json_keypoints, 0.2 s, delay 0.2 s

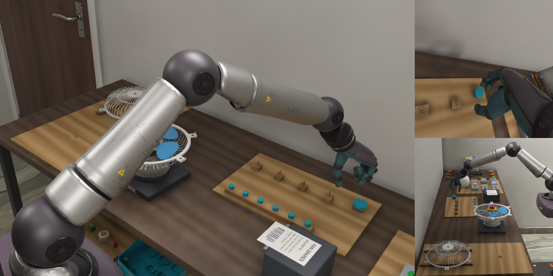R 728 -256 93, -1 -1 -100, 82 -57 -1, 43, tips 15 18 124, 24 76 125, 6 77 125, -10 40 66, -21 39 60. Base. Camera -205 -542 751, 67 53 -52, 64 -77 3
{"arm": {"points": [729.0, -255.7, 212.8, 701.7, -238.1, 93.0, 753.7, -274.5, 92.6], "thumb": [14.7, 17.7, 124.2], "index": [23.8, 75.8, 125.1], "middle": [6.1, 76.6, 125.2], "ring": [-10.1, 40.1, 66.1], "little": [-21.4, 39.0, 59.7]}, "base": [0.0, 0.0, 0.000]}

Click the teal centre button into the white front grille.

{"arm": {"points": [746.0, -291.3, 181.6, 718.3, -275.5, 61.6, 773.3, -307.0, 61.5], "thumb": [14.8, 17.5, 124.2], "middle": [6.0, 76.6, 125.2], "ring": [-10.1, 40.0, 65.9], "little": [-21.0, 39.1, 59.0]}, "base": [0.1, 0.2, 0.000]}
